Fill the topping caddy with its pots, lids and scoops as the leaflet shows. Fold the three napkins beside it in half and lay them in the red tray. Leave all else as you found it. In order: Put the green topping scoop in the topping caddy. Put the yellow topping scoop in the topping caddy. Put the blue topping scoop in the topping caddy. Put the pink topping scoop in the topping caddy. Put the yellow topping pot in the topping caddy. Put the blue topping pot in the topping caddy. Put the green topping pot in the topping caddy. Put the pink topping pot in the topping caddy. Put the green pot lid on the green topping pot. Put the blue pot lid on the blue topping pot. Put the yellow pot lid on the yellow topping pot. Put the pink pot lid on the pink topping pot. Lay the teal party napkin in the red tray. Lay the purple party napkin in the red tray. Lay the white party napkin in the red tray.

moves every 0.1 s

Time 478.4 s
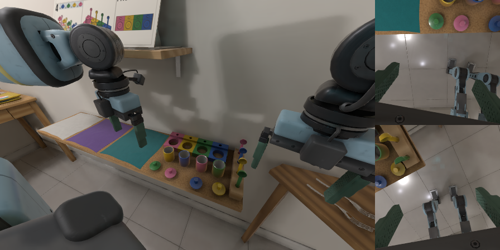C534 R548560286500600499581499441110e597517228 L457560321500600500581500442110e382513304 E536534

hold
E506490
E520465
E538431
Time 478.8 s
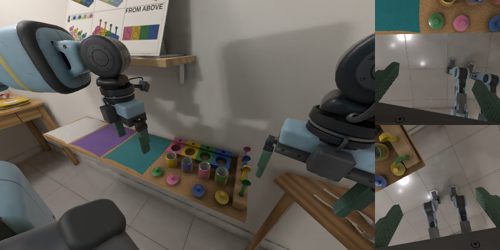C530 R550562284500600499578499438110e597519224 L461561323500600500579500438110e386515308 E538529

E553404
E559393
E554403
E538431
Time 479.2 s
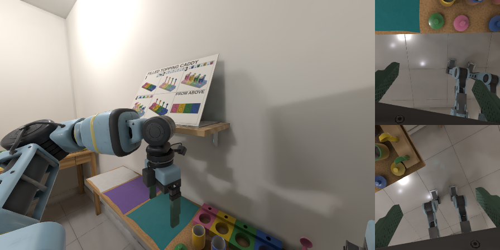C505 R562572271500600499562499421110e594528202 L484571329500600500563500422110e407525332 E552505

hold
hold
hold
hold
hold
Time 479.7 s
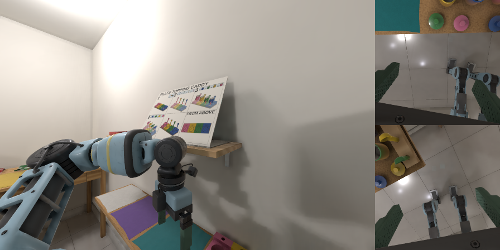C500 R564573269500600499558499419110e593530198 L488573330500600500559500419110e412527337 E554500

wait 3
R501500498 B500501501
R502500497 B500502501
R503500496 B500503502
R504500495500501500500 B499504503
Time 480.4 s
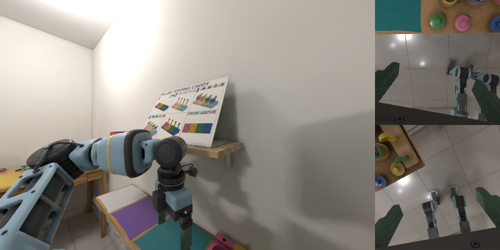C500 R565573267500600499558500419110e593530197 L488573330500600500559500419110e412527337 E554500

R505500494 B499506503
R505500493500501500500 B499507504
R506500492 B500507504
R508500491500501500500 B499508505
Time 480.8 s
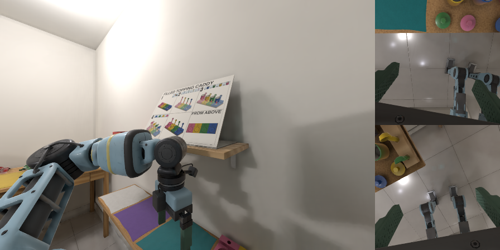C500 R567573264500600499557500418110e595531194 L488573330500600500559500419110e412527337 E554500

R509500489500501500500 B499509506
R509500488500501500500 B499510506
R509500488500501500500 B499511507
R511500487500502500500 B499511507
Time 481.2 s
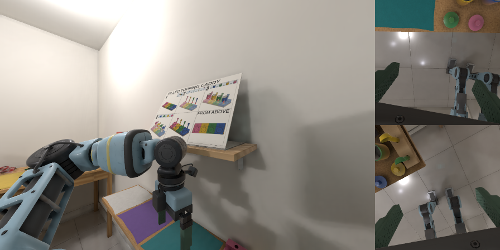C500 R571574259500600500555500417110e597532187 L488573330500600500559500419110e413527337 E554500

R511500485 B499512508
R511500484500502500500 B499513508
R511500483e503499482 B498514508
R512500483499502500500 B498514509
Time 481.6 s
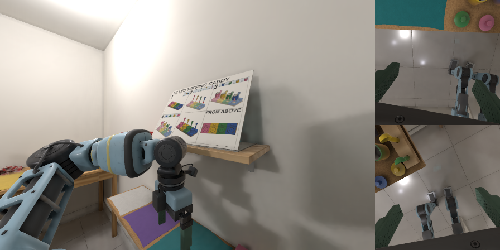C500 R576574252500600500553500415110e599533180 L488573330500600500559500419110e413527336 E554500

R512500482 B498515509
R513500481500502500500 B499515510
R514500481500502500500 B499516510
R513500480500502500500 B498516510
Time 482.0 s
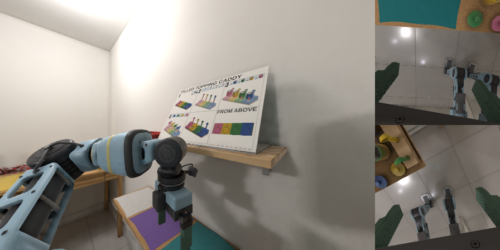C500 R582574244500600499551500414110e601534171 L488573330500600500559500419110e413527336 E554500

R513500480500502500500 B498516510
R513500478500502500500 B498517510
R514500478500502500500e499501477 B498517511
R514500479500502500500 B498517511
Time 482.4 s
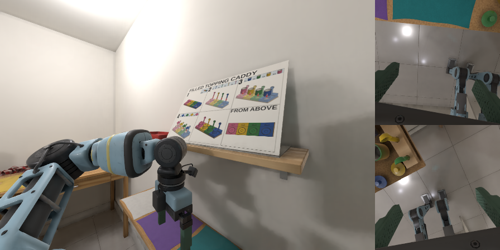C500 R588573235500600500548500412110e601536160 L488573330500600499559500419110e413527336 E554500

R513499478500502500500 B498517511
R513500477499502500500 B498518511
R513500478499503500500 B498518511
R513500479 B498517510
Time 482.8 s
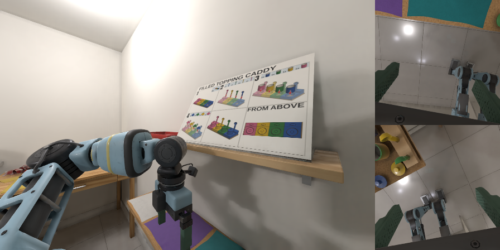C500 R593573225500600499545499411110e601538151 L488573330500600500559500419110e413527336 E554500

R513500478500502500500 B499517510
R512500477500502500500 B499517511
R512500478500502500500 B498517511
R511500479500502500500e494503479 B498516510
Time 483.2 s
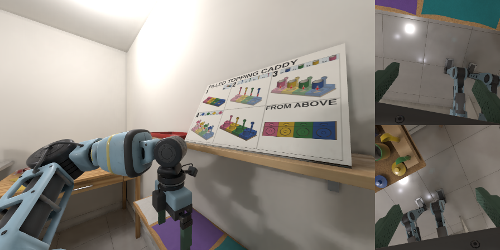C500 R599573216499600499543500410110e599541142 L488573330500600500559500419110e413527336 E554500

R511500478500502500500 B498516510
R511500480500502499500 B498516510
R510501481500502500500 B498515509
R509500481500502500500 B499515509
